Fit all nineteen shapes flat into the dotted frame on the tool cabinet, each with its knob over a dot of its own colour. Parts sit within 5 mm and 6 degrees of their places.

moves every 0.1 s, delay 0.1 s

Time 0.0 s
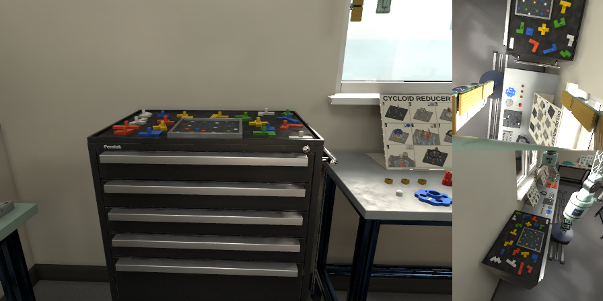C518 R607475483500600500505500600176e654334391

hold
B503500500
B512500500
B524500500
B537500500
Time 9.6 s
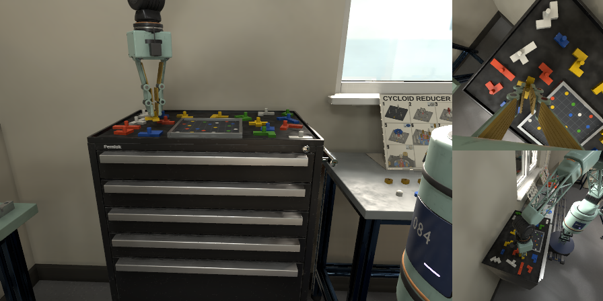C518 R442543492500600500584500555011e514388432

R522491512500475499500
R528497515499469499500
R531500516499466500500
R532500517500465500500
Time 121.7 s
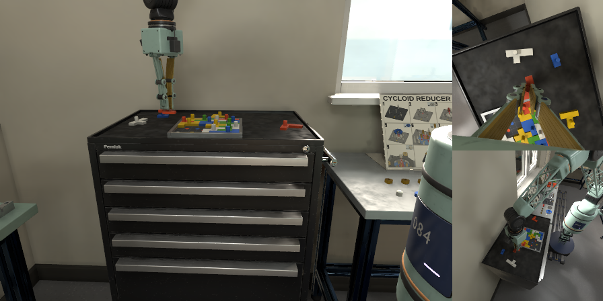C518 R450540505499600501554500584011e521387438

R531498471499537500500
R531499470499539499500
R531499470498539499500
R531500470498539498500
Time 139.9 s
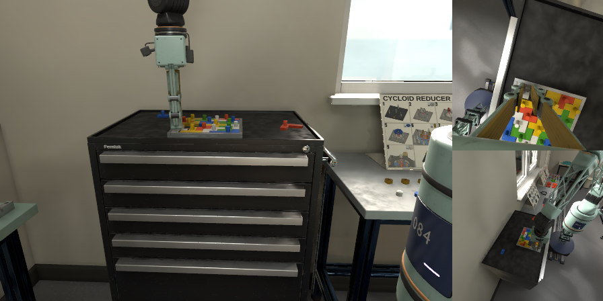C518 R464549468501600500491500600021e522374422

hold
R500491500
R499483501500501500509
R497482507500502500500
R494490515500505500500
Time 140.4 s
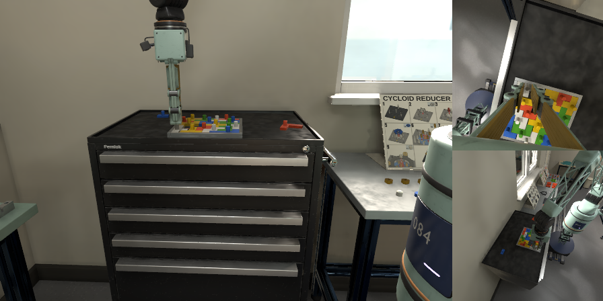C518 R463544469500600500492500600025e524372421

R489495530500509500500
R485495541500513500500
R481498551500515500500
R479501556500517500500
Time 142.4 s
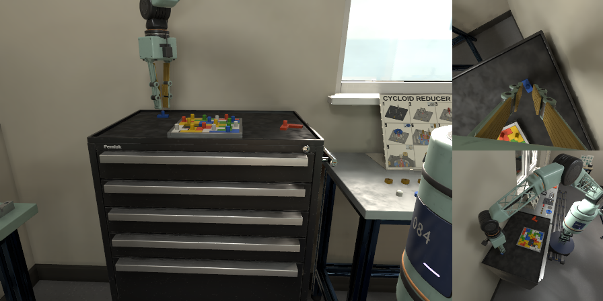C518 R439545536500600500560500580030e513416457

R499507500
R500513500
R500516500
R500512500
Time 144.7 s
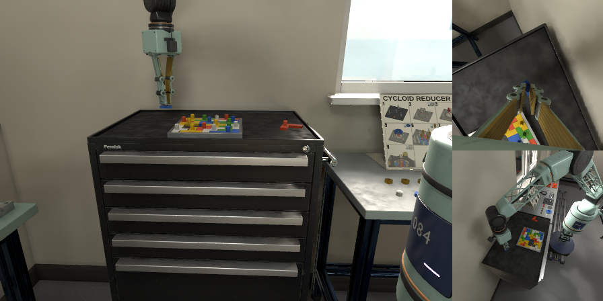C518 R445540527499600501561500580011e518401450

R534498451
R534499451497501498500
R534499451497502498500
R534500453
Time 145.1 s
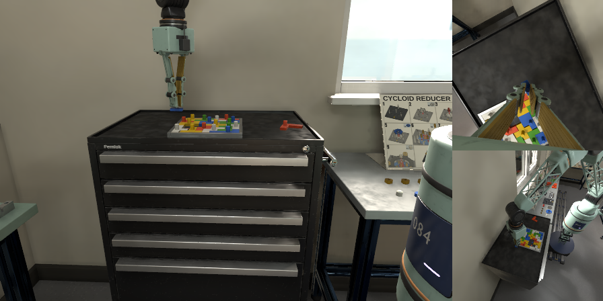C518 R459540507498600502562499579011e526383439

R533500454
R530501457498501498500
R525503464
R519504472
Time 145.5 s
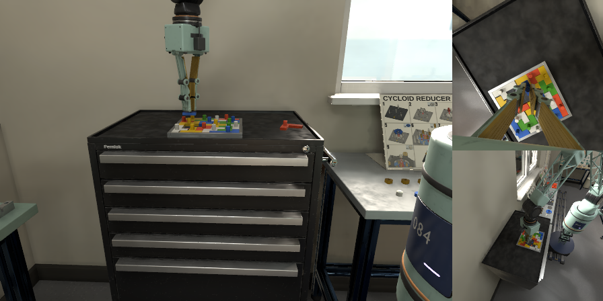C518 R473540488498600502563500578011e533371429

R512504483
R506503492
hold
hold
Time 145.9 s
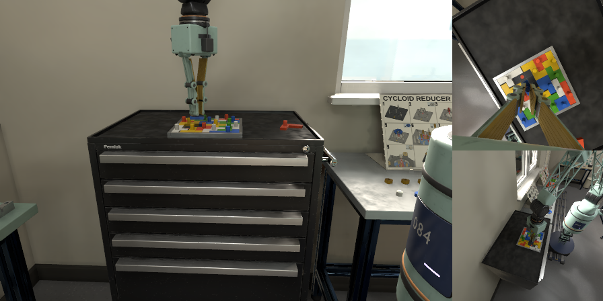C518 R479541479499600501563500577011e535367425

hold
R500500500
R500501499
R500506500
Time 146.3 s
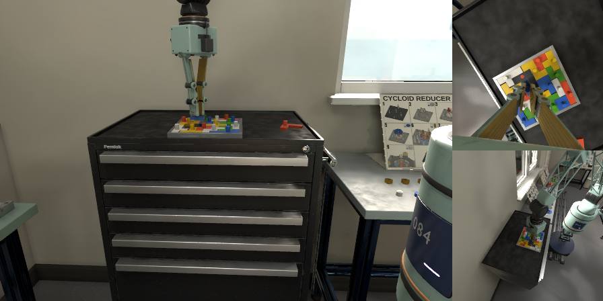C518 R479541479500600500563500577011e534368426

R500512500
R500515500
R500514500
R500510500
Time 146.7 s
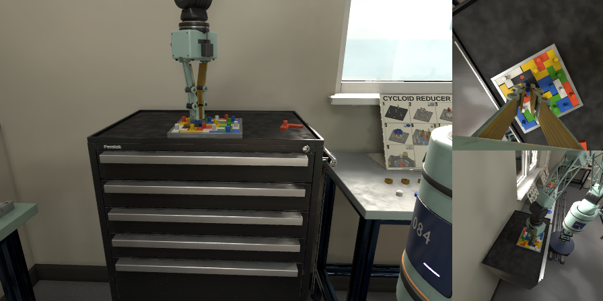C518 R479546479500600500563500577011e533370427

R500507499
R501503498
R501502498
R500501499
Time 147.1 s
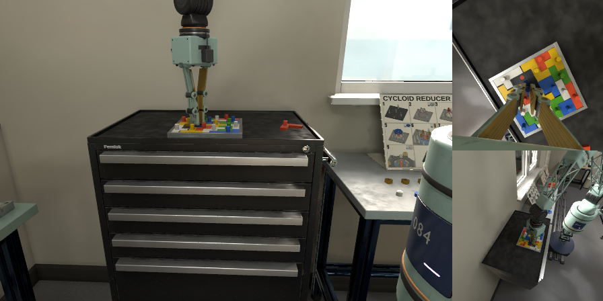C518 R479549479500600500563500577011e531371429

hold
hold
hold
R500500500500500500510
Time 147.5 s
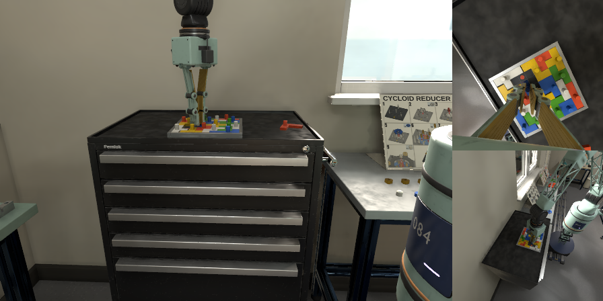C518 R479549479500600500563500577011e531371428

R500500500500500500509
hold
hold
hold
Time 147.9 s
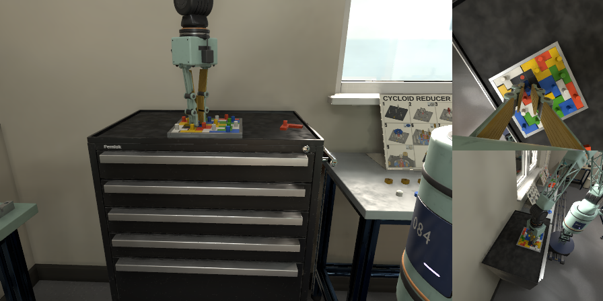C518 R479549479500600500563500577021e531371428

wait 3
R500491500
R502483501500500500509
R508483501500498500500
R516490503500496500500
R530495505500493500500
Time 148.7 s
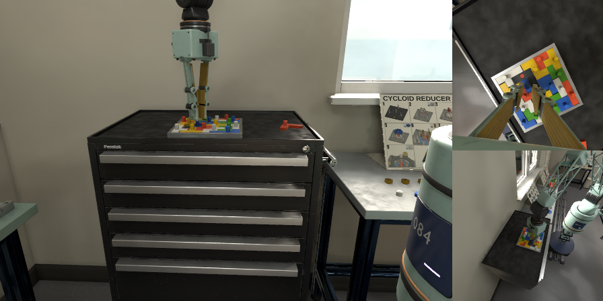C518 R480544479500600500563500578030e534368427

R544495506500490500500
R555497507499488500500
R560499508499487499500
R562499509500486499500
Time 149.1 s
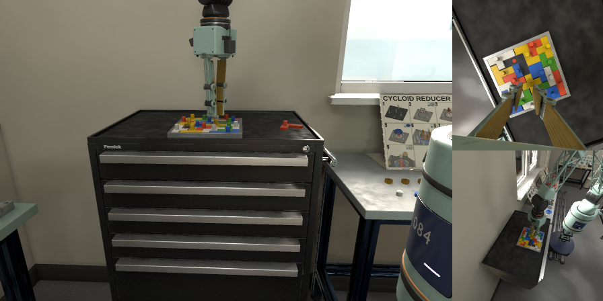C518 R497542481499600500552500586030e544363428

R562500509500486498500
R562500509500486498500
R561500509500486498500
R560501508500487498500
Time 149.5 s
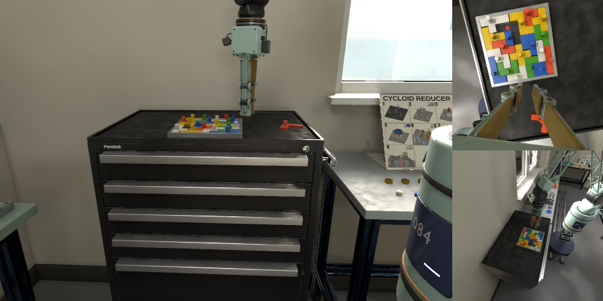C518 R522542485498600500533501594030e559358432

R556503508500488498500
R546506506500490497500
R535507505500492497500
R522507503500495497500
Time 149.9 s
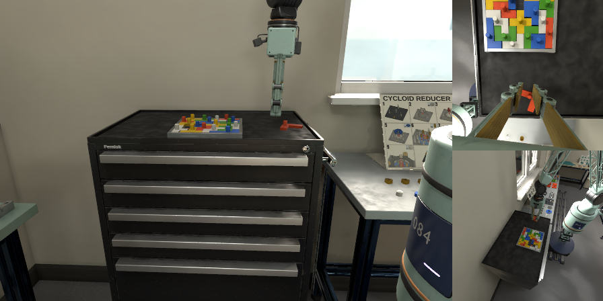C518 R545543488498600500516501599030e572356435

R512506502500497498500
R504503500
hold
hold
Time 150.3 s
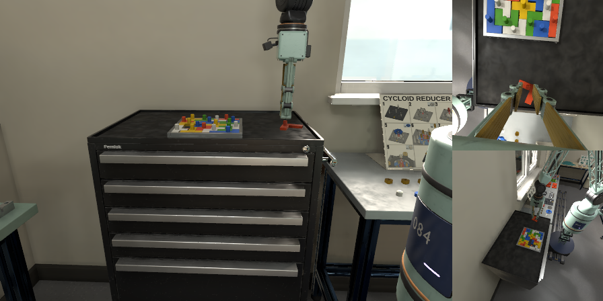C518 R551545489499600499511501599030e575357438

hold
R500507500
R500513500
R500515501
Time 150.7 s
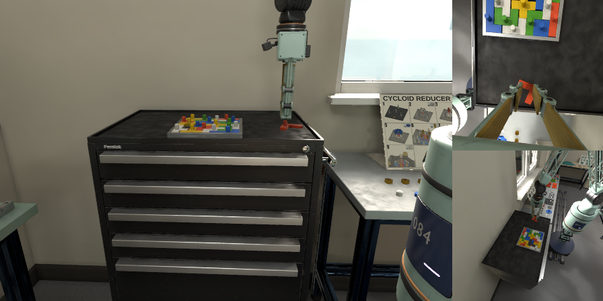C518 R551546489500600500511500599030e574357438

R500512501
R500507500501500500500
hold
hold
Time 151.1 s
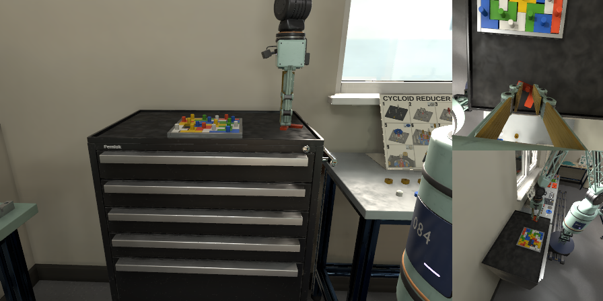C518 R551551489500600500511500599030e572360442

R501500500500500500470
hold
R500500499
hold
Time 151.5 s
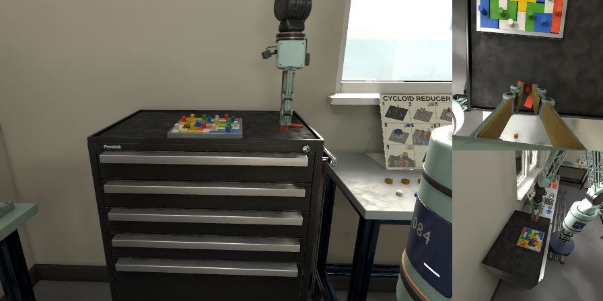C518 R552551489500600500511500599018e572360442

hold
hold
hold
hold
R500489501
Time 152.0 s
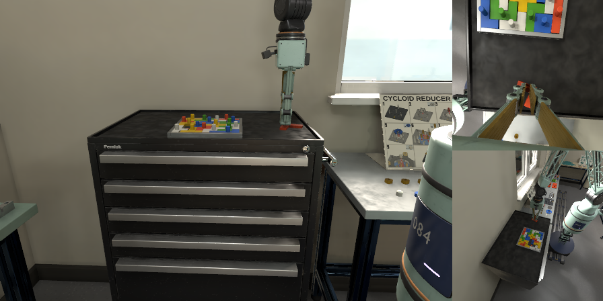C518 R552551489500600500511500599011e572360442

R499479500
R493473499500499500500
R484477498500498500500
R470484497499497499500
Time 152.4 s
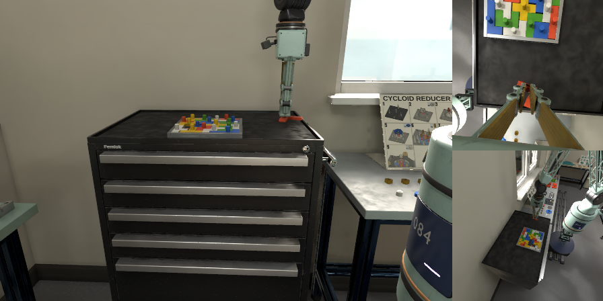C518 R550543489499600501510499600011e574356437

R458492495500496500500
R448498494500494500500
R444500493500493501500
R441500493499493501500
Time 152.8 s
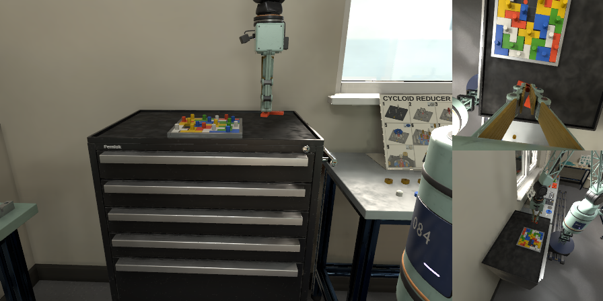C518 R532540486502600501503499600011e566356432

R441501493499493502500
R441500493500493502500
R441500493500493503500
R440501493500493503500
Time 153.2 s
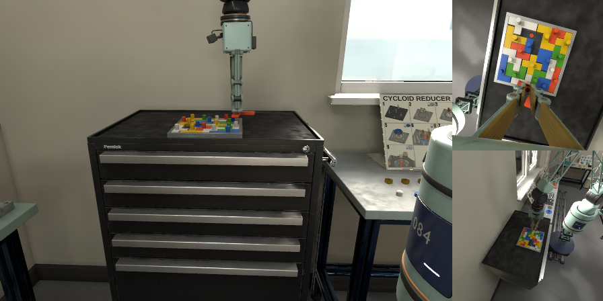C518 R507539484502600500493500600011e552360429

R441501493499494503500
R443501493500494502500
R447502494500494502500
R456504495500495502500
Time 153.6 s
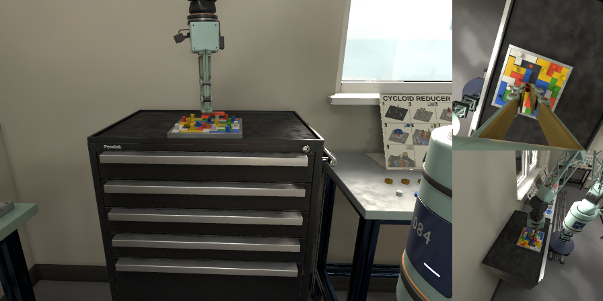C518 R483540481502600500484500599011e538365426

R467505496500496503500
R479504498
R489503499500499502500
R496502500
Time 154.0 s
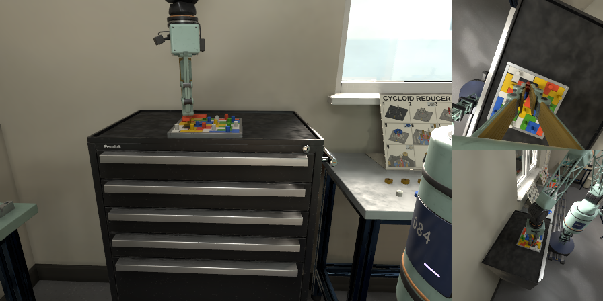C518 R471541479501600500479500598011e530370425

hold
R501500501500500501500
hold
hold
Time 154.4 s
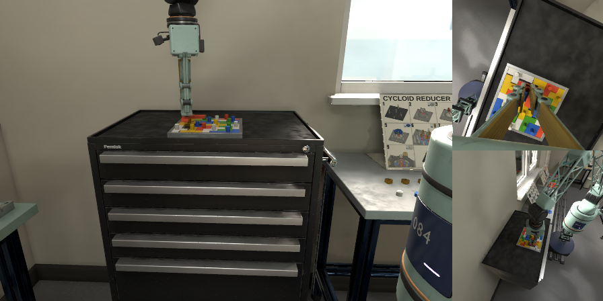C518 R470542479500600500479500598011e530370425

R499506500
R499512500
R500515500
R500513500
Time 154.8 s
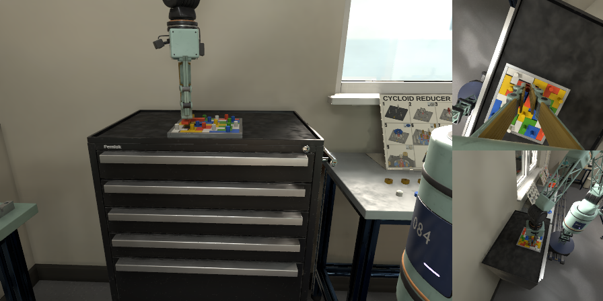C518 R470545479500600500479500598011e529372426

R500510500
R500508500
R500504500
R500502500
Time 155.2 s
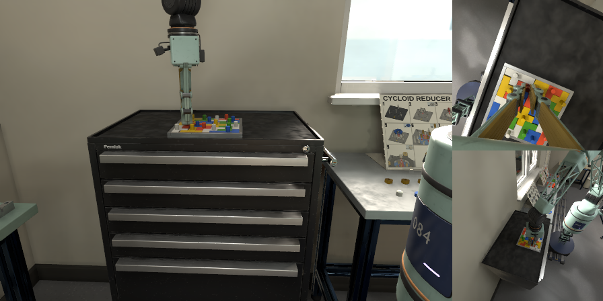C518 R470549479500600500479500598011e527374428

hold
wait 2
R500500500500500500510
R500500500500500500509
hold
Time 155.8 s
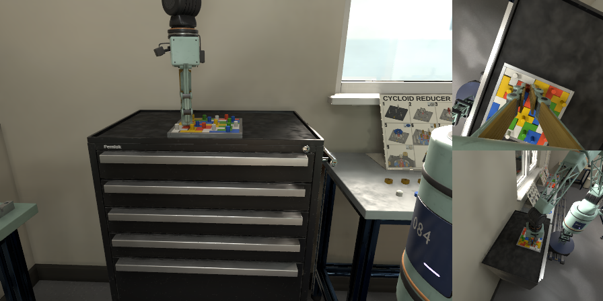C518 R470549479500600500479500598011e527374428

hold
hold
hold
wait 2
R500490500
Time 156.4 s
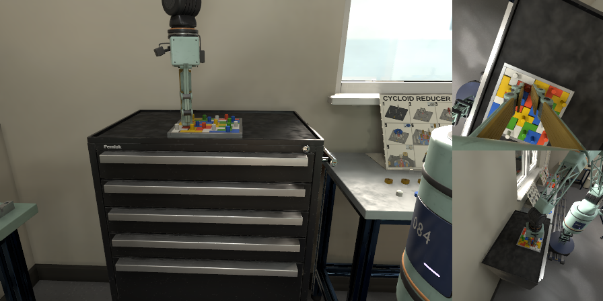C518 R470549479500600500479500598021e527374428

R501479500500500500509
R503472500
R506472501500500500540
R511459504500500499540
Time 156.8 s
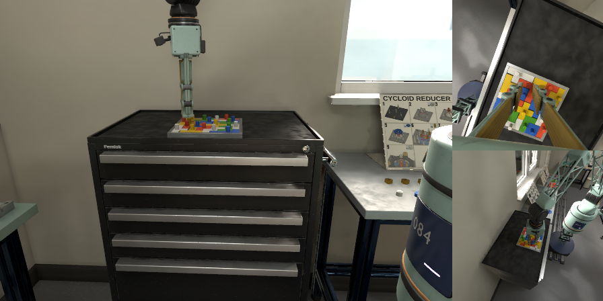C518 R471541479499600501479499598034e530370426

R517445505499500499540
R516443505499500500540
R513455504499500500540
R508472502499500499540
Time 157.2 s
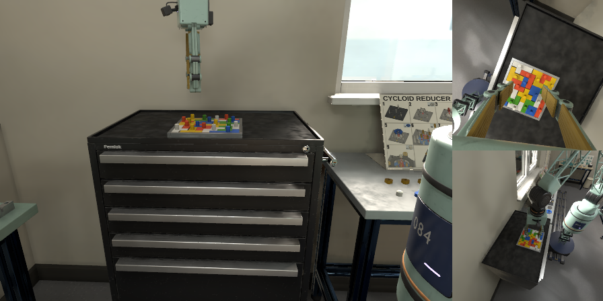C518 R477520481498600501479499598091e541360419

R505485501499500498540
R502495500499500498540
R500499500500500499540
R500500500500500499535
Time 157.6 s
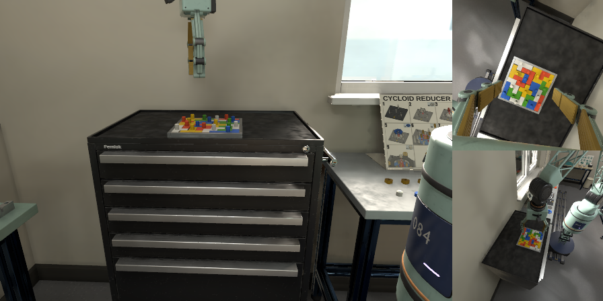C518 R479514482500600500479500598148e546356417

hold
hold
hold
hold
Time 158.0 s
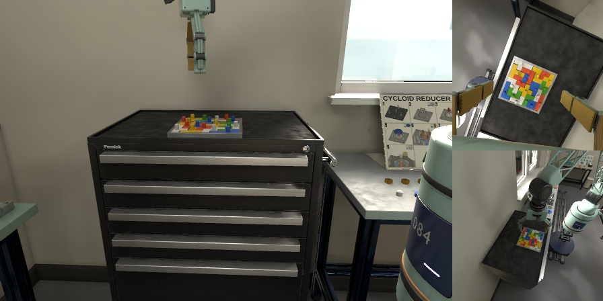C518 R479514482500600500479500598176e545356417

hold
hold
hold
hold
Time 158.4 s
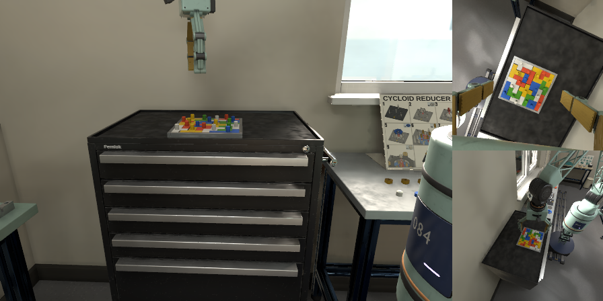C518 R479514482500600500479500598176e545356417

hold
hold
hold
hold
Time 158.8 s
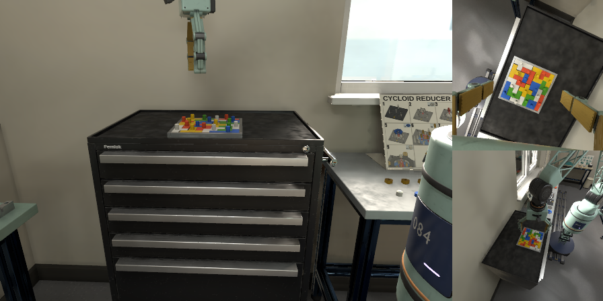C518 R479514482500600500479500598176e545356417

done
